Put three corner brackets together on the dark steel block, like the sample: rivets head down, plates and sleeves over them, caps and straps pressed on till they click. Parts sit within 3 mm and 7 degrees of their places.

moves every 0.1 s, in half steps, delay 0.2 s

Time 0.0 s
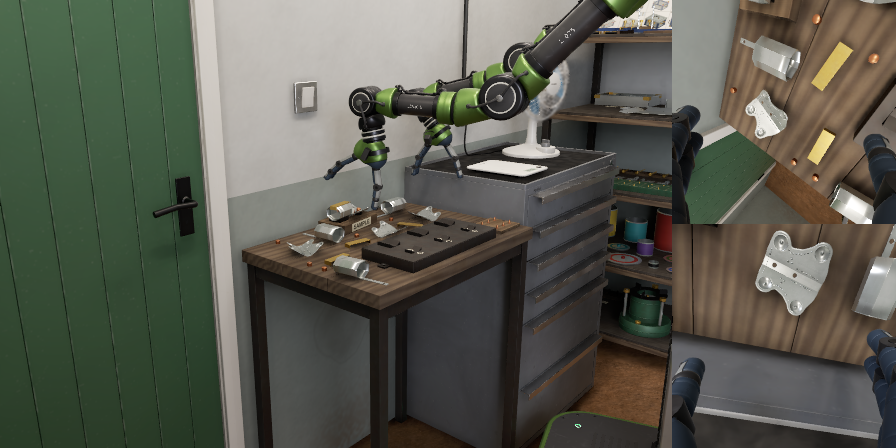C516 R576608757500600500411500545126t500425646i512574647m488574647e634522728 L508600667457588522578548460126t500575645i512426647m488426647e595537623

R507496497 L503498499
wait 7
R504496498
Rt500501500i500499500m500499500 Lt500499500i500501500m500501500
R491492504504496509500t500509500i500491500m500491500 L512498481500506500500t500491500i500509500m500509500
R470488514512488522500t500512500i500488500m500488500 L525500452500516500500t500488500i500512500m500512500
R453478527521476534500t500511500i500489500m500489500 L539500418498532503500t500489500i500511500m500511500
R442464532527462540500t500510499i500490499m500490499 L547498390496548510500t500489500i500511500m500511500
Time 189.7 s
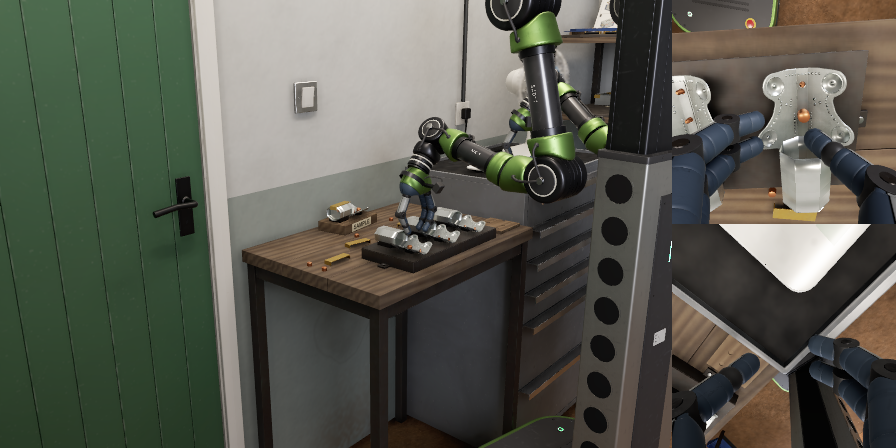C516 R638596739500600500600500505039t500471645i512528646m488528646e691582673 L544618646500600500423501436028t500523645i512477646m488478646e615579595

L355484457499468502500t500501503i500501502m500501502
L349494456499468502500t500496499i500503499m500503499
L348502453499468502500t500482492i500514495m500515495
L353514456499468502500t500496499i500503499m500503499
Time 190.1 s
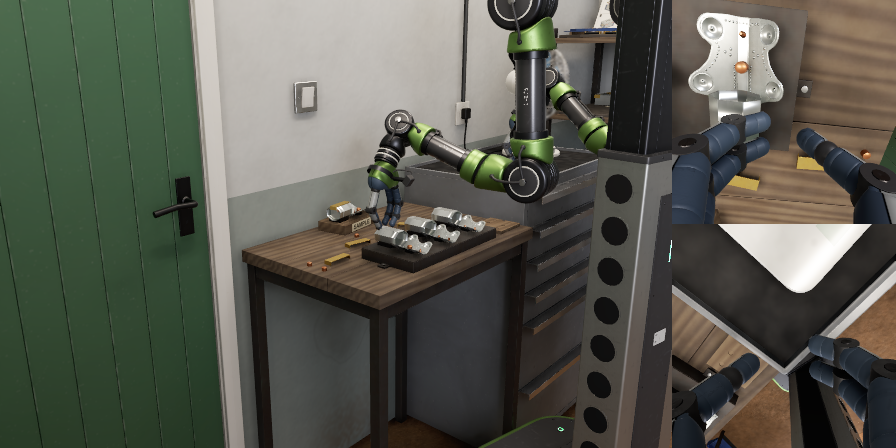C516 R638596739500600500600500505039t500471645i512528646m488528646e691582673 L520615640501600501436501423019t500518645i512482646m488482647e603582610

L361526459499470502500t500491497i500508498m500508498
L383542465499472502500t500510504i500495503m500493503
L407554471499476502500t500508503
L442562483499480502500m500494502
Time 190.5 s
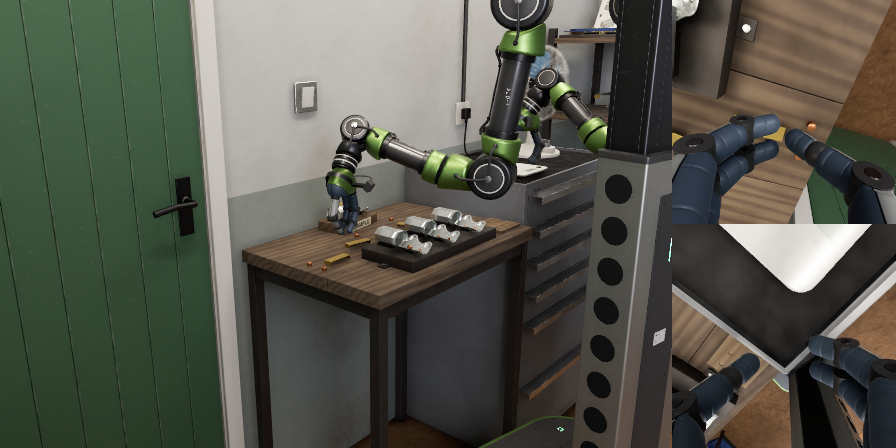C516 R638596739500600500600500505039t500471645i512528646m488528646e691582673 L496619632501600500451501413002t500509642i512489644m488490644e584581618

L470562491499486502500i500497501
L490542496
hold
L501504498
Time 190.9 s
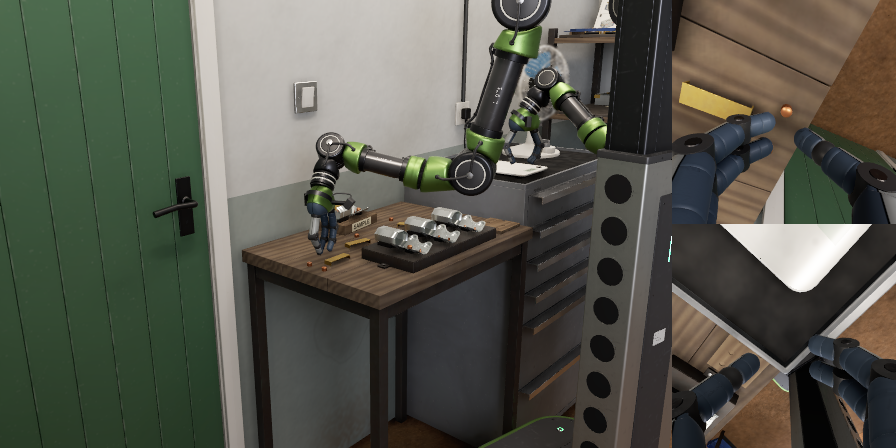C516 R638596739500600500600500505039t500471645i512528646m488528646e691582673 L488629630501600500459500409016t500517645i512484647m488484646e577579619

hold
hold
R501496498 L502496501
R503484499e499484502 L502484501e499484502
R503466499e500466500 L503466499e497466501
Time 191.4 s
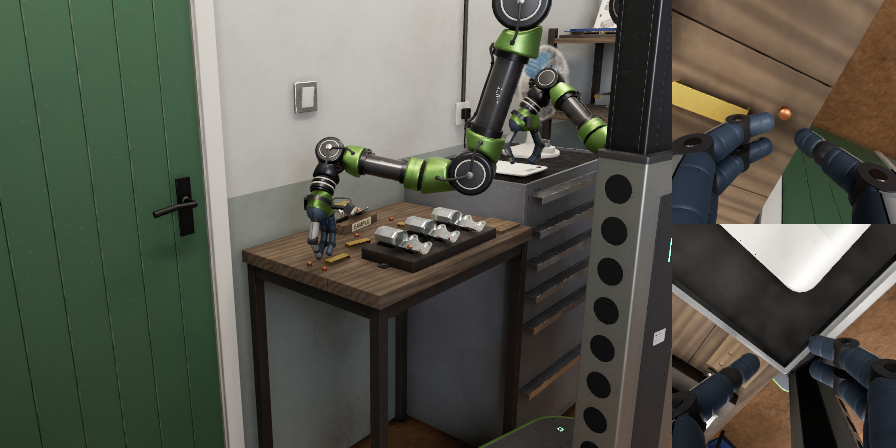C516 R638596739500600500600500505039t500471645i512528646m488528646e691582673 L488630630500600500459500409016t500517645i512484647m488484646e577579619

R503450499e499452502 L501448498e497450501
R503436499e496448507 L501436498e497446501
R501436498e496448507 L503436499e497446501
R501442498e498448503 L503440499e497446501
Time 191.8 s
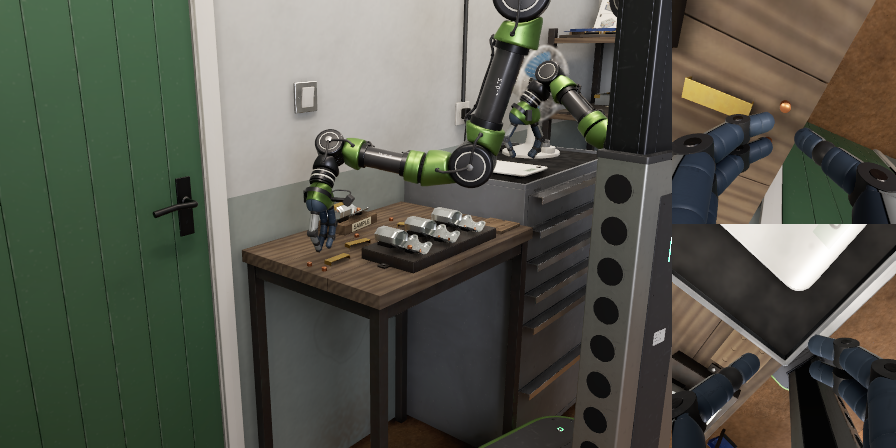C516 R638588739500600500600500505039t500471645i512528646m488528646e690575674 L488623630500600500459500409016t500517645i512484647m488484646e577573619

R501448498e499448502 L503446499e499446502
R503448499e499448502 L503446499e497448501
R503448499e500448500 L503448499e497448501
R503452499e501448498 L501452498e499448502
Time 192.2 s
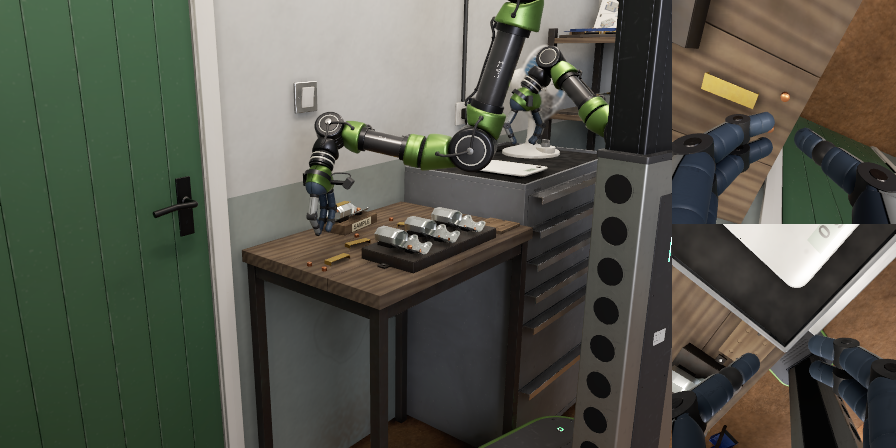C516 R638579739500600500600500505039t500471645i512528646m488528646e690566674 L488613630500600500459500409016t500517645i512484647m488484646e577564619

R503462499e503448495 L501462498e500448500
R503478499
L503490499
hold
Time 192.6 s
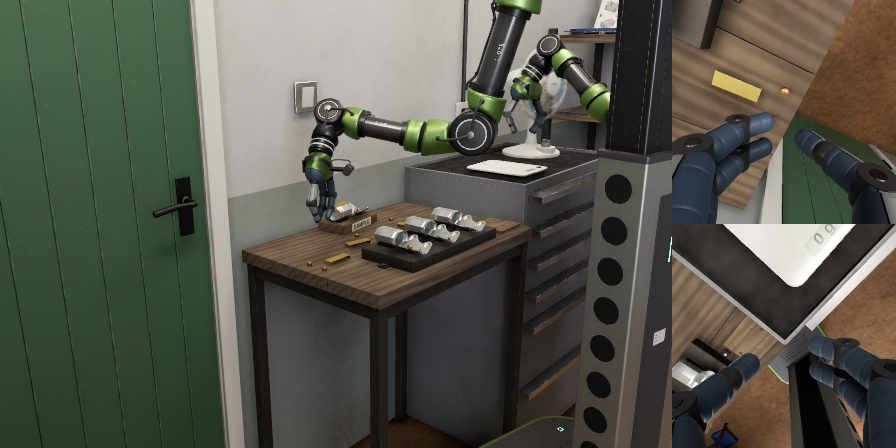C516 R638572739500600500600500505039t500471645i512528646m488528646e691558673 L488606630500600500459500409016t500517645i512484647m488484646e577555619

hold
hold
L503522499
L504550498
L504578498
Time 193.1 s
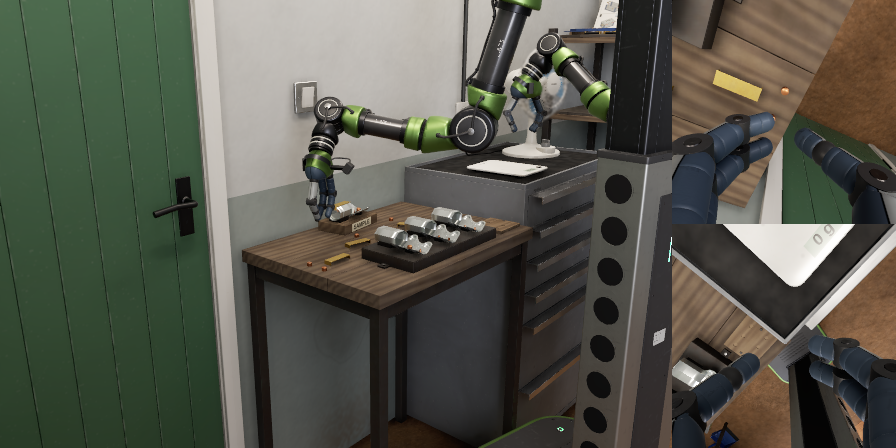C516 R638572739500600500600500505039t500471645i512528646m488528646e691558673 L488606630500600500459500409016t500517645i512484647m488484646e577555619

L504590498500498500500
L503590499
L501584498
L501572498
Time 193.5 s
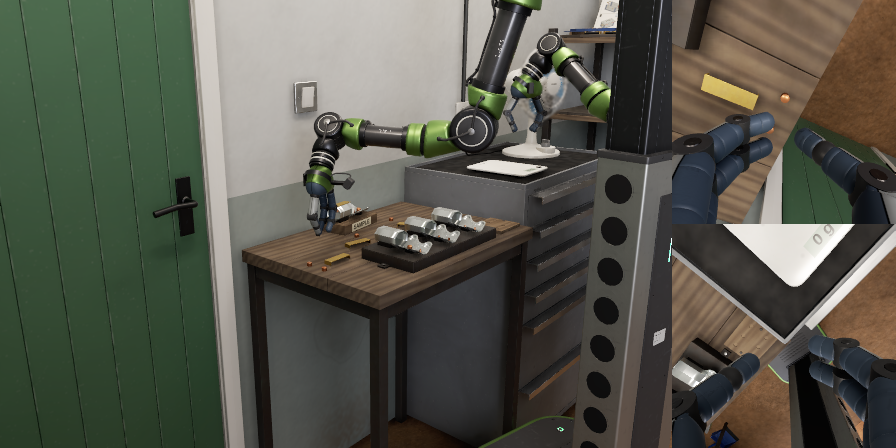C516 R638572739500600500600500505039t500471645i512528646m488528646e691558673 L488619630501600500460500408016t500517645i512484647m488484646e577555620

L503558499
L503536499
hold
hold
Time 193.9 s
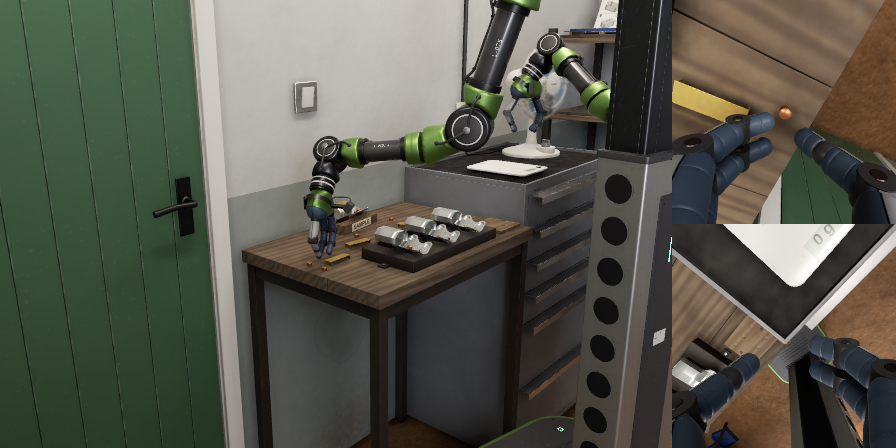C516 R638572739500600500600500505039t500471645i512528646m488528646e691558673 L488632630501600500460500408016t500517645i512484647m488484646e574554620

hold
hold
L501510498502500501500
L501520498
L501526498
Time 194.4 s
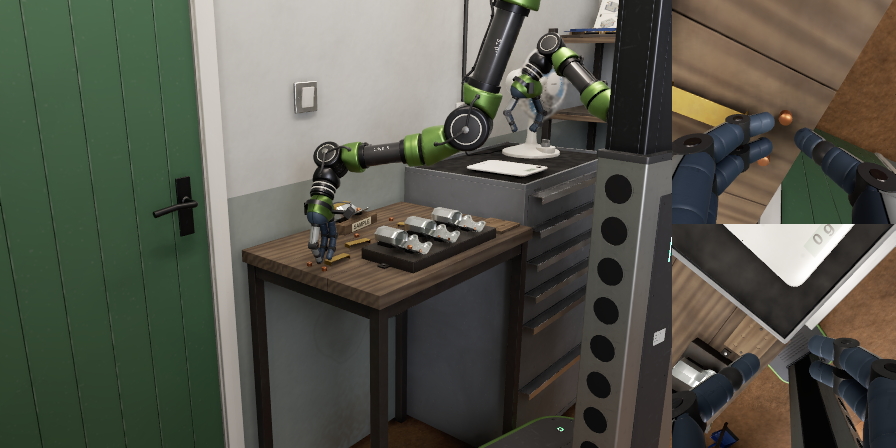C516 R638572739500600500600500505039t500471645i512528646m488528646e691558673 L488633630500600500460500408016t500517645i512484647m488484646e574554620

L501526498
L501520498
L503514499
hold
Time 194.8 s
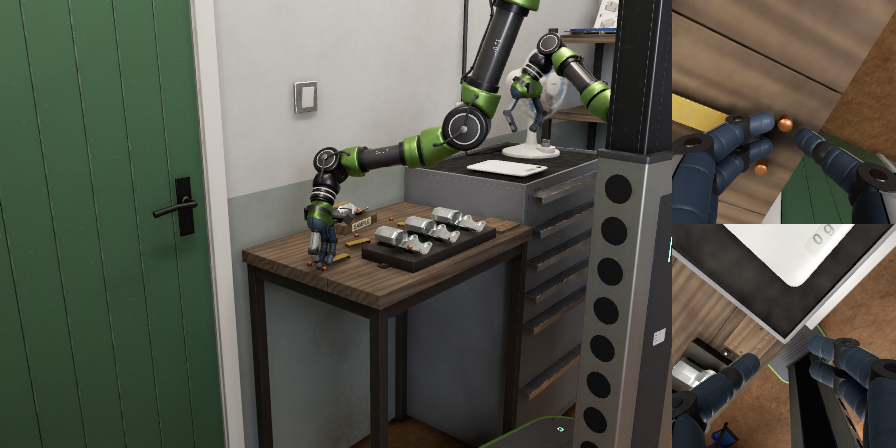C516 R638572739500600500600500505039t500471645i512528646m488528646e691558673 L488637630500600500460500408016t500517645i512484647m488484646e573554621

hold
hold
Lt500496500i500505500m500505500
hold
Lt500496500i500505500
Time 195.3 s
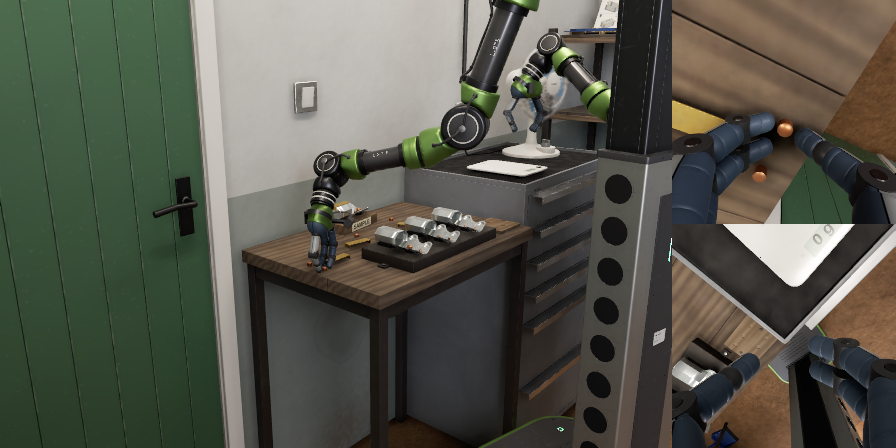C516 R638572739500600500600500505039t500471645i512528646m488528646e691558673 L488639630500600500460500408016t500517645i512484647m488484646e572554621

Lt500499500i500501500m500501500
Lt500497499i500502499m500502499
Li500502499m500502499
hold
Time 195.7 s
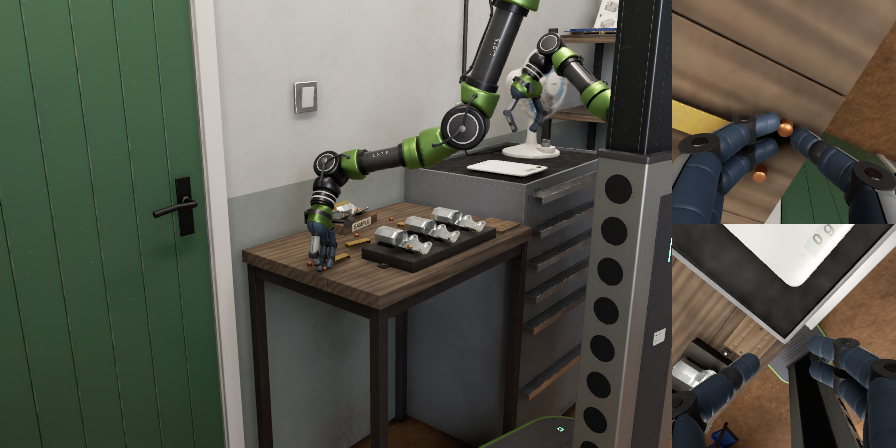C516 R638572739500600500600500505039t500471645i512528646m488528646e691558673 L488639630500600500460500408009t500514645i512488647m488488647e572554621

hold
hold
hold
L503496499
L503494499
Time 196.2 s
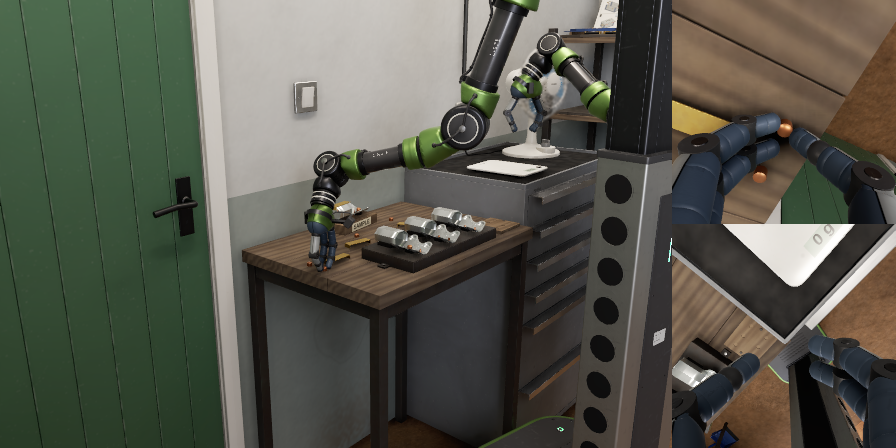C516 R638572739500600500600500505039t500471645i512528646m488528646e691558673 L488639630500600500460500408006t500513645i512488646m488490646e572554621

L501486498
L501478498
L502460497499502502500
L504442498
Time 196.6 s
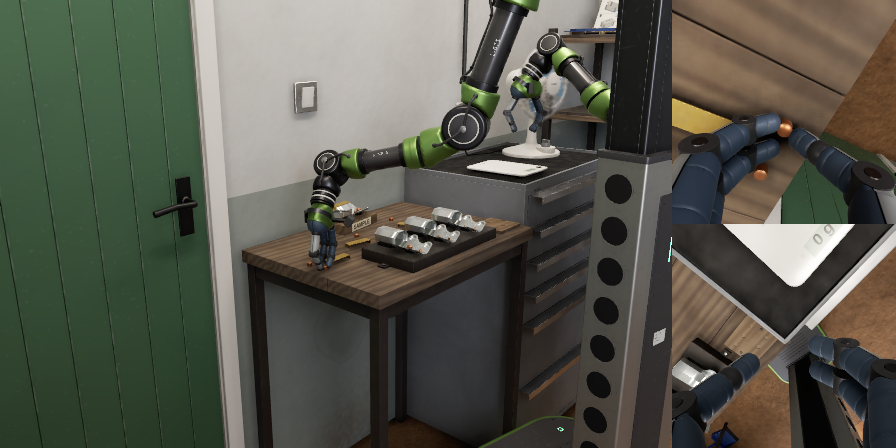C516 R638572739500600500600500505039t500471645i512528646m488528646e691558673 L488637630500600500460500408006t500513645i512488646m488490646e573554621

L512420500500506500500
L526408504500508500500
L563416508500510500500
L602434514500510500500
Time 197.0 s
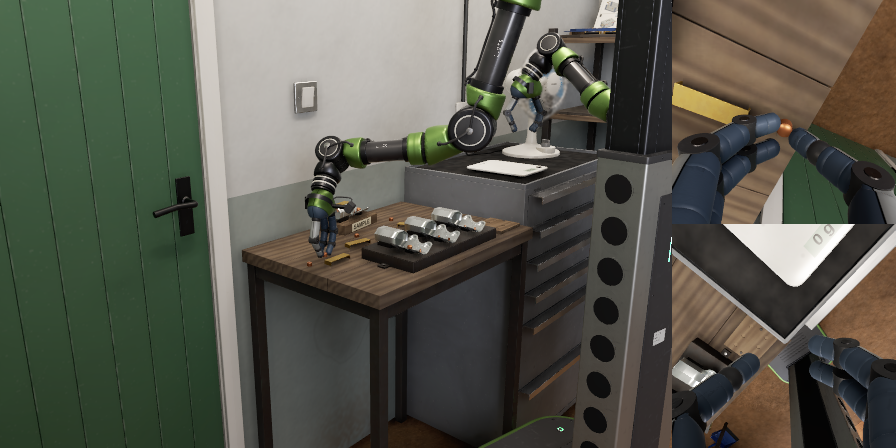C516 R638572739500600500600500505039t500471645i512528646m488528646e691558673 L489625630499600500457500410006t500513645i512488646m488490646e578555619

L635458518500512500500
L648476519500512500500
L653490519501512498500i500502499
L653498519501512498500
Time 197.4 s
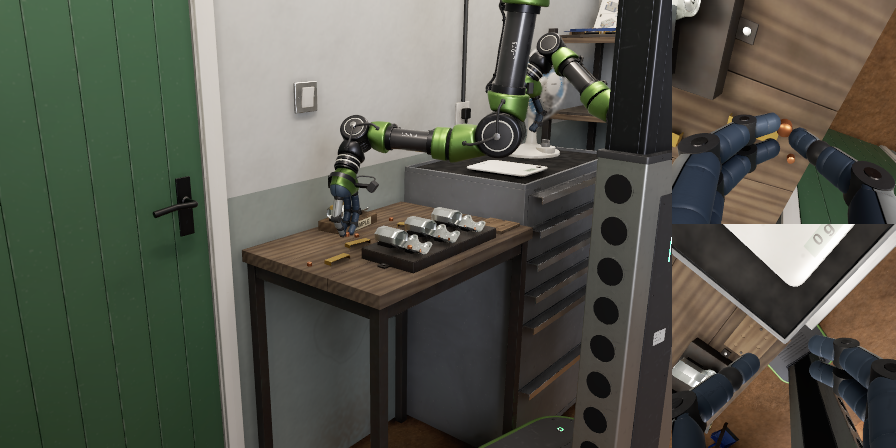C516 R638572739500600500600500505039t500471645i512528646m488528646e691558673 L509616633499600500451499413006t500513645i512488646m488490646e597558613

L647502518501512498500
L639506518501512498500
L624510516501510498500
L605518513501508498500
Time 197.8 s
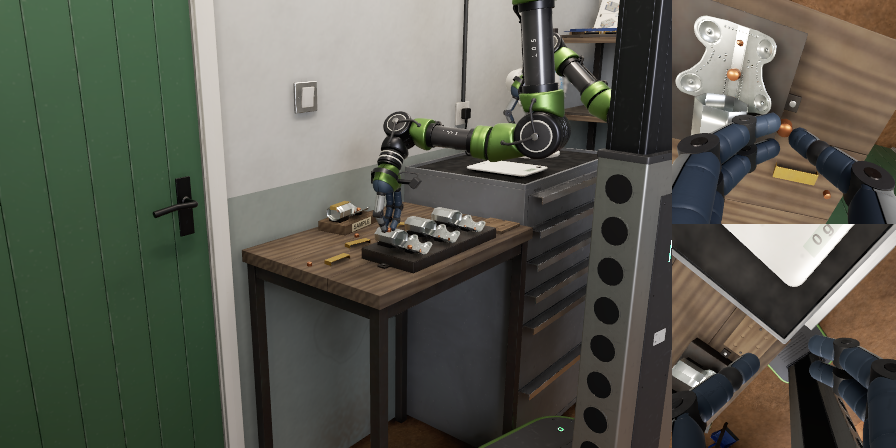C516 R638572739500600500600500505039t500471645i512528646m488528646e691558673 L534616637499600500445500416006t500513645i512489646m488490646e614556601

L570532508501506498500
L538544503
L513536501
L504520500
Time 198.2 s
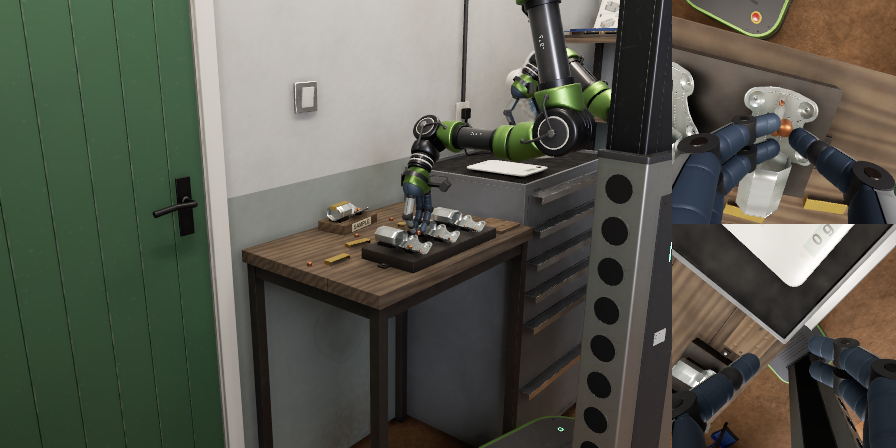C516 R638572739500600500600500505039t500471645i512528646m488528646e691558673 L548621639499600500442500419006t500513645i512489646m488490646e619553592

hold
hold
hold
L502506497499502502500i500502500
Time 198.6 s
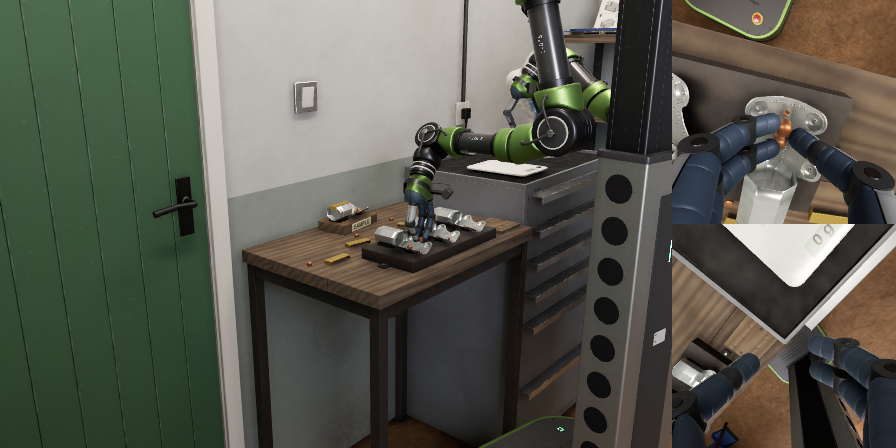C516 R638572739500600500600500505039t500471645i512528646m488528646e691558673 L548623639500600500442500419006t500513645i512489646m488490646e618553592

L500514496
L500520496
L499520497
L501518498
L501516498
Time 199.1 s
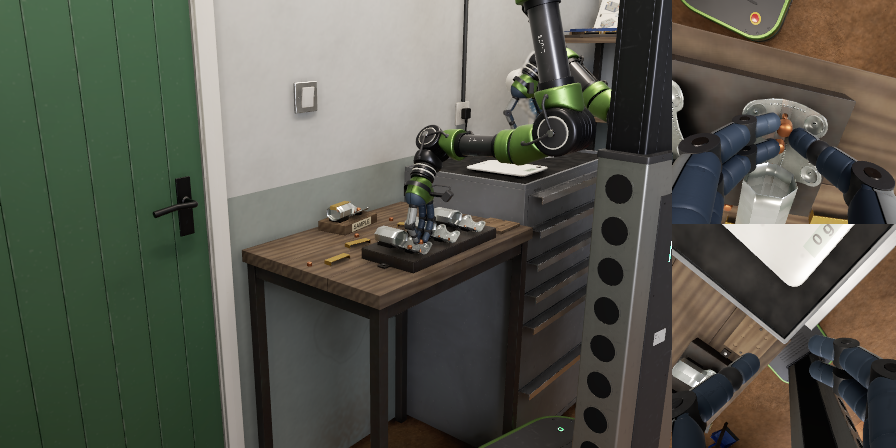C516 R638572739500600500600500505039t500471645i512528646m488528646e691558673 L548626639499600500441500419006t500513645i512488647m488490646e618553592

L501514498
L501510498
hold
hold
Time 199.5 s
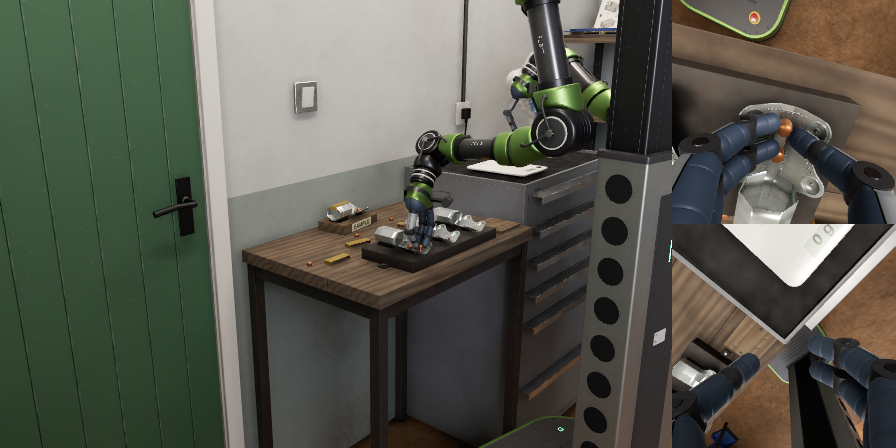C516 R638572739500600500600500505039t500471645i512528646m488528646e691558673 L548629639499600500441499419006t500513645i512489647m488490646e618554593

hold
Lt500499500
L501498498i500501500
L501494498t500501500i500499500m500499500
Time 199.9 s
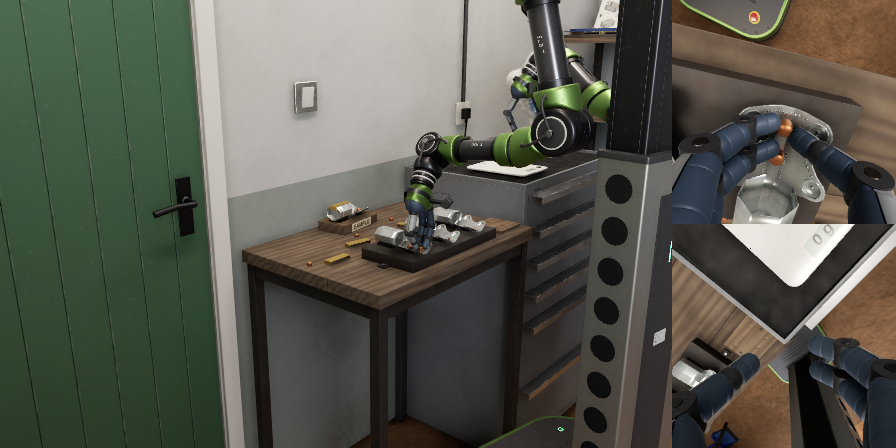C516 R638572739500600500600500505039t500471645i512528646m488528646e691558673 L548629639499600500441499419006t500513645i512489647m488490646e618554593

L501490498t500502500i500498500m500497500
L501486498t500504500i500496500m500496500
L501484498t500505500i500495500m500495500
L501480498t500513500i500487500m500487501
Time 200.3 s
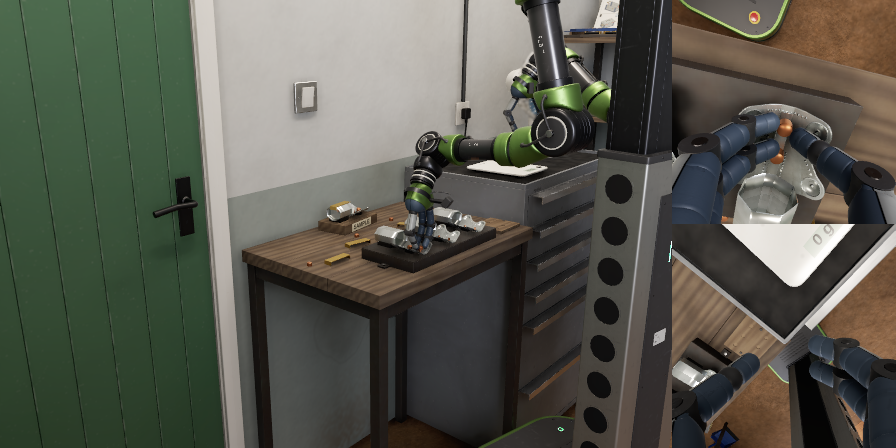C516 R638572739500600500600500505039t500471645i512528646m488528646e691558673 L548628639499600500441499419009t500514645i512487647m488489646e618553593

L501480498t500514501i500486500m500485501
L501484498
Lm500493500
Lt500502500
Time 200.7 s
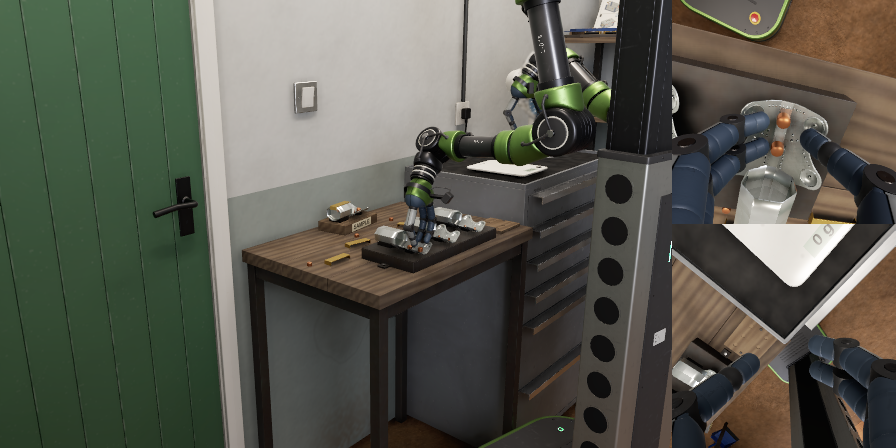C516 R638572739500600500600500505039t500471645i512528646m488528646e691558673 L548625638499600500441500419034t500527645i512475647m488476647e619553592

hold
Lm500499500
hold
L507498504
L517498515
L526498523499500497500
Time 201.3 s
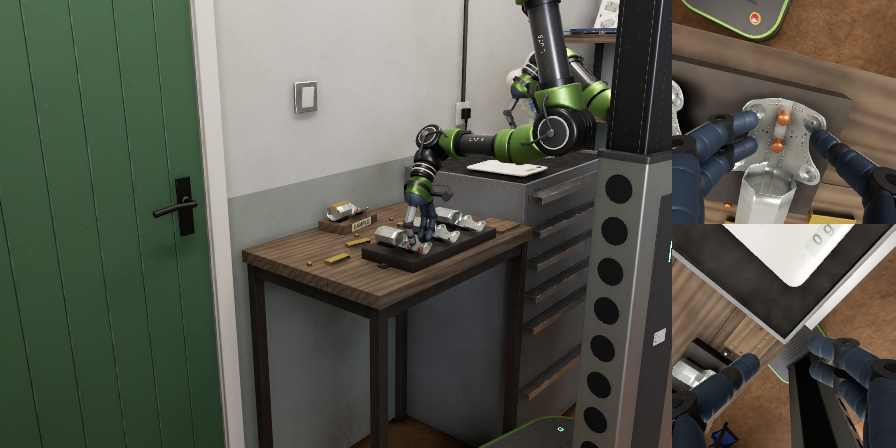C516 R638572739500600500600500505039t500471645i512528646m488528646e691558673 L548624638499600500441499419042t500530646i512471647m488471646e618553592

L530502528
L526506523
L518510516
L511514509
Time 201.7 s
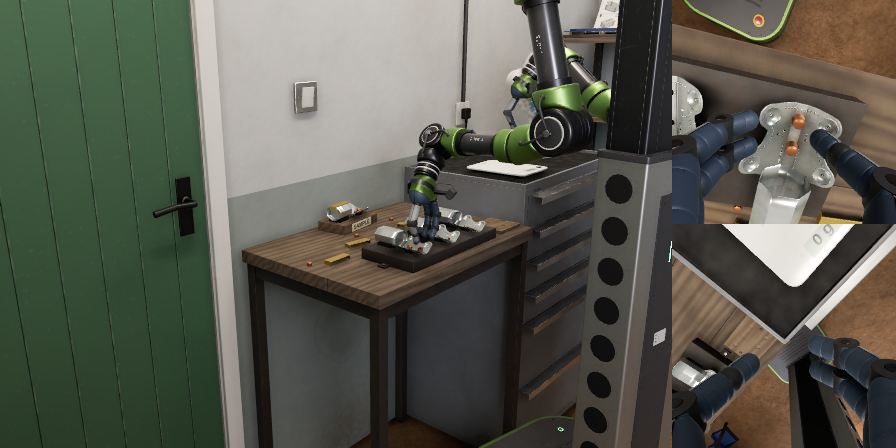C516 R638572739500600500600500505039t500471645i512528646m488528646e691558673 L552625642500600499441500419042t500530646i512471647m488471646e616554591

L505518503
L502522501
L503526499
L503530499
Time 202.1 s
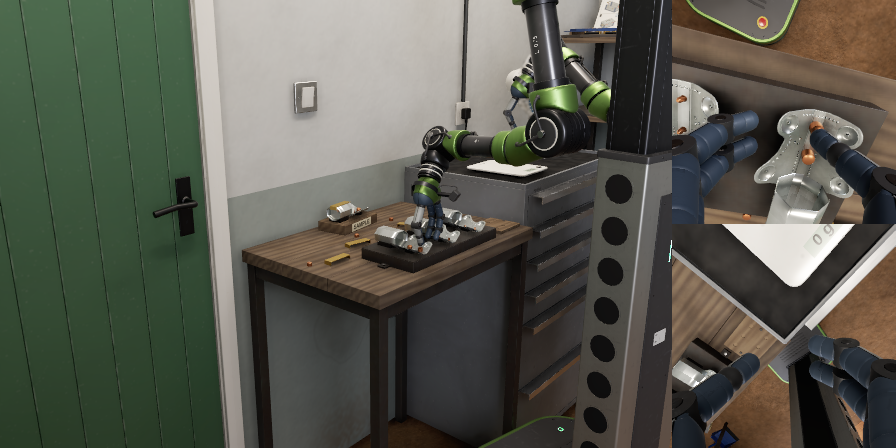C516 R638572739500600500600500505039t500471645i512528646m488528646e691558673 L554627644500600499441500419042t500530646i512471647m488471646e614554591

L503534499
L501534498t500501501
Lt500501502
L501532498
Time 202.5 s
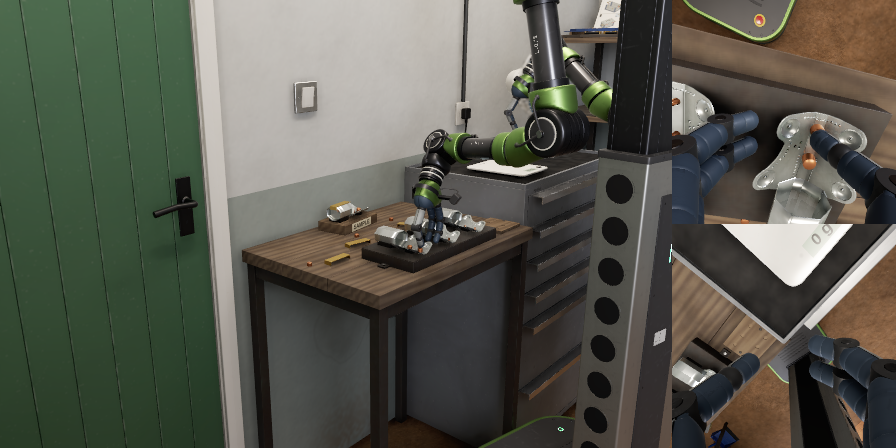C516 R639571739500600500600500505039t500471645i512528646m488528646e691557673 L554628644498600498442497419041t500530644i512471647m488471646e613554592

hold
Lt500502504
hold
L501528498
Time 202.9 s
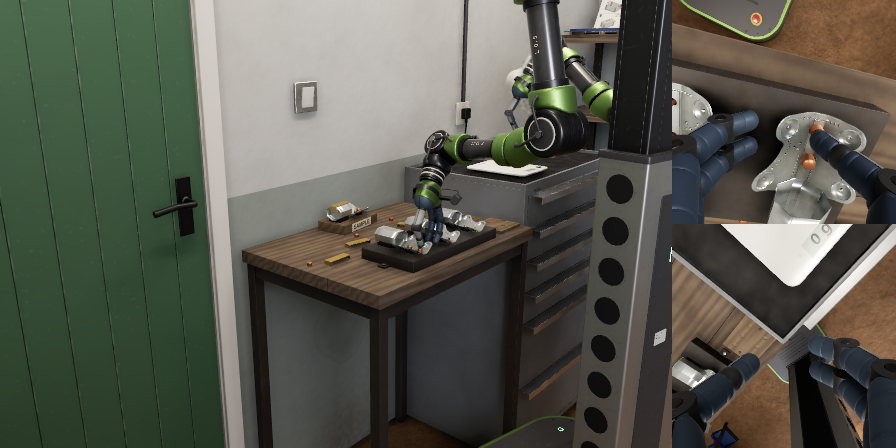C516 R639572739500600500600500505039t500471645i512528646m488528646e691558673 L554629644497600497442496419041t500529643i512471647m488471646e613554592

L501510498t500503504
L501492498
L501482498
L499478497t500502502
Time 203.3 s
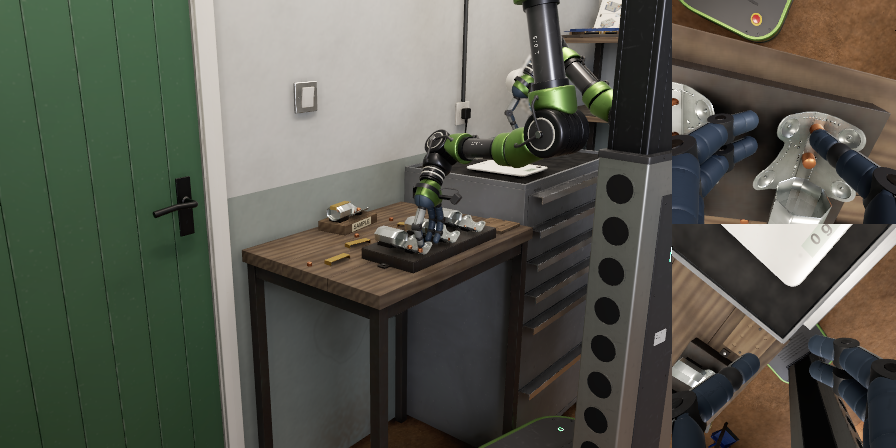C516 R639572739500600500600500505039t500471645i512528646m488528646e691558673 L554628644498600497441497419042t500530646i512471647m488471646e614554591

L501476498t500500499
L502480497t500498498
hold
L501494498
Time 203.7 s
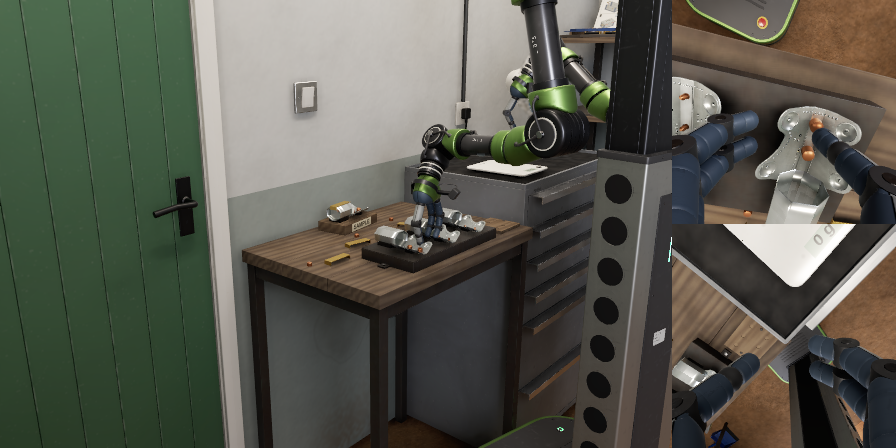C516 R638571739500600500600500505039t500471645i512528646m488528646e690558673 L554624644500600499441500419043t500531647i512471647m488471646e615554591

Lt500500499
hold
hold
hold
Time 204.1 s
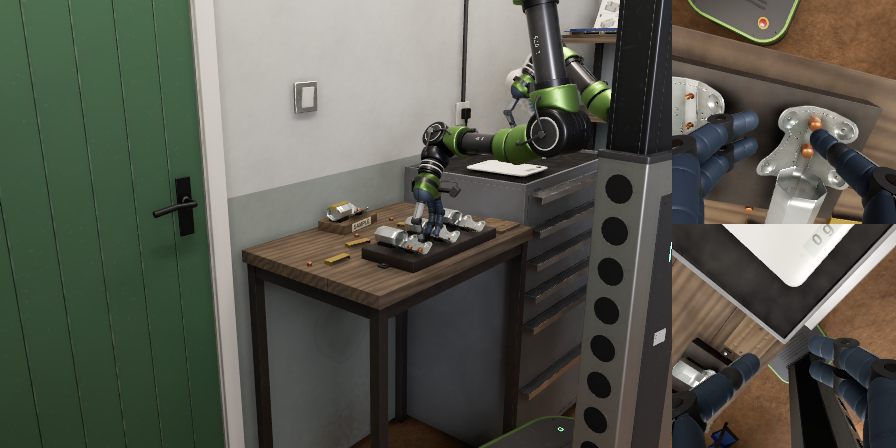C516 R638571739500600500600500505039t500471645i512528646m488528646e691558673 L554624644500600500441500419042t500530646i512471647m488471646e615554590

L482476498t500492500i500509500m500508500
L457456497t500488500i500512500m500512500
L419450494500502500500t500489500
L385460492t500491497i500508498m500508498
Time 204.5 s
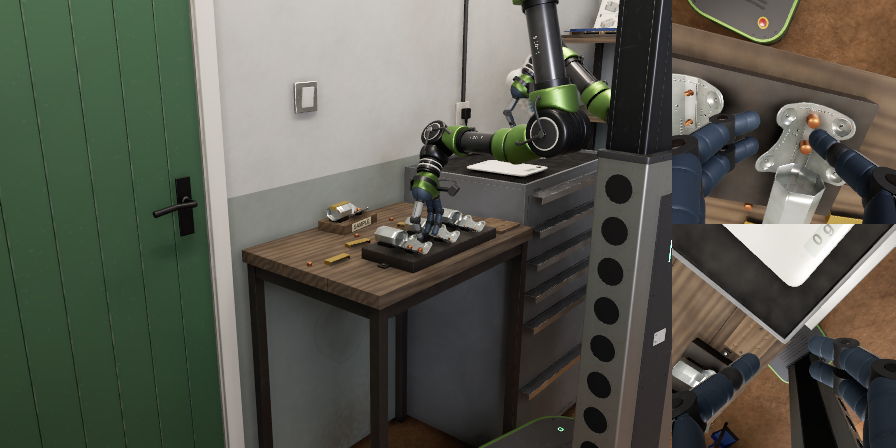C516 R638571739500600500600500505039t500471645i512528646m488528646e691558673 L551621644501600500441500419031t500524645i512477647m488476647e615554592

L358474490500502500500t500498500i500503500m500503500
L345486489500502500500t500491497i500508498m500507498
L338494489t500482492i500515494m500514495
L338498489499504502500t500499500i500502500m500501500
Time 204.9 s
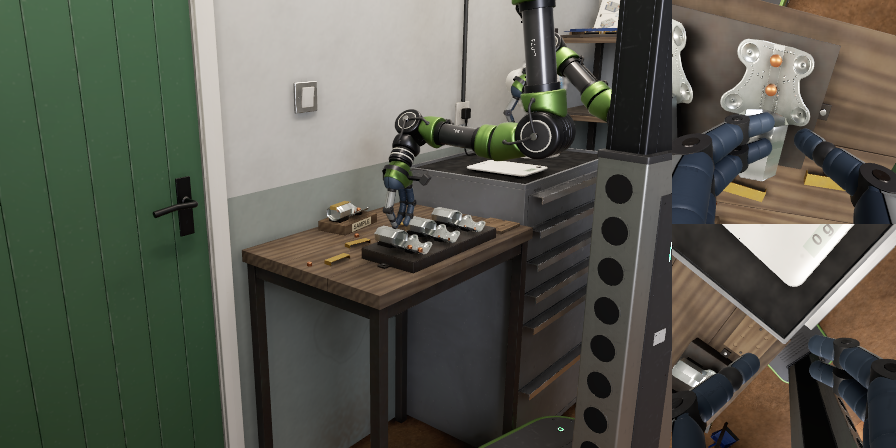C516 R638572739500600500600500505039t500471645i512528646m488528646e691558673 L529615643501600500440501420015t500516644i512485646m488484646e608557605

L338502489t500507503i500494502m500495502
L340506488
L345516489501502503500
L355528490
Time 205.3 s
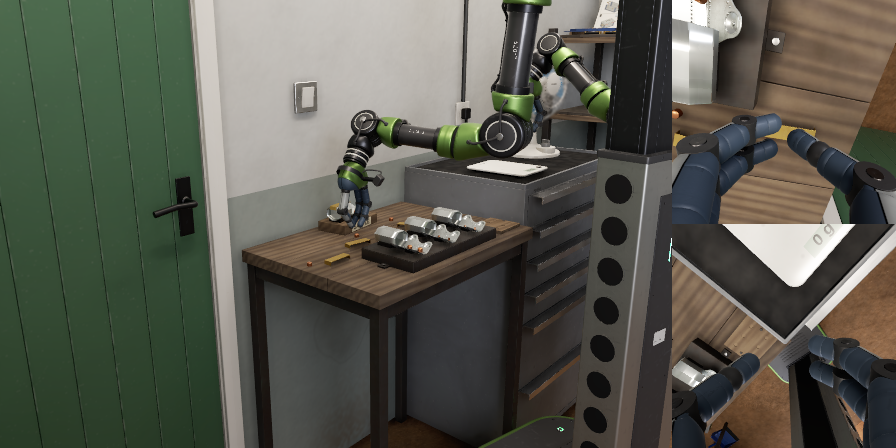C516 R638572739500600500600500505039t500471645i512528646m488528646e691558673 L501616641501600500439501421013t500515644i512486646m488485646e589557617

L389552493501502503500
L429572496499502502500
L469580497499502502500
L491572499
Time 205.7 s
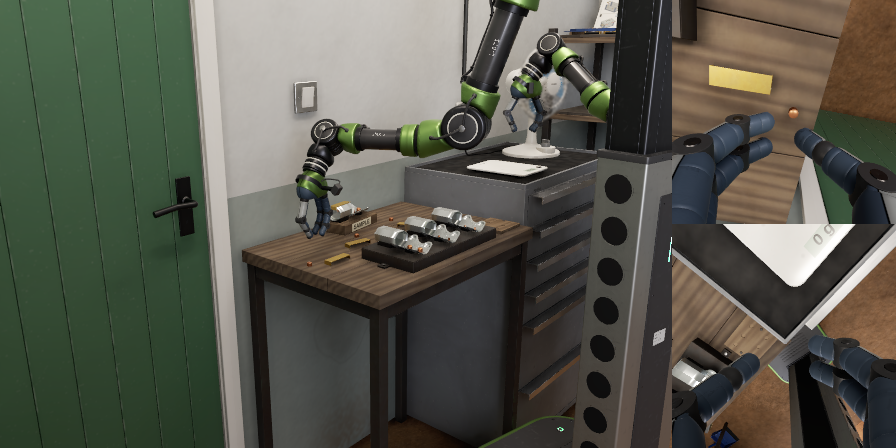C516 R638572739500600500600500505039t500471645i512528646m488528646e691558673 L480623639501600500438501421016t500517645i512484647m488484646e570553623

L502548501
hold
hold
hold
